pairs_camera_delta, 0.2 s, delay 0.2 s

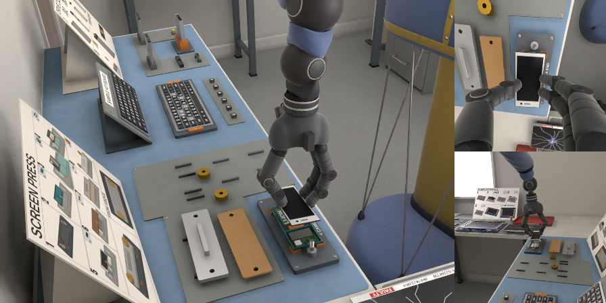R 129 83 941, 1 87 49, 96 -15 25, 33, tips 0 -28 177, 15 27 178, -15 27 178. Camera 703, -7 -82 -57

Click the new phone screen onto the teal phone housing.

position x=+6 y=+35 z=+18 rotation rx=+5.5 ry=+1.8 rz=-2.6 grip=-15 thumb thumb_x=+0 thumb_y=+4 thumb_z=-1 index index_x=+0 index_y=-4 index_z=-1 middle middle_x=+0 middle_y=-4 middle_z=-1
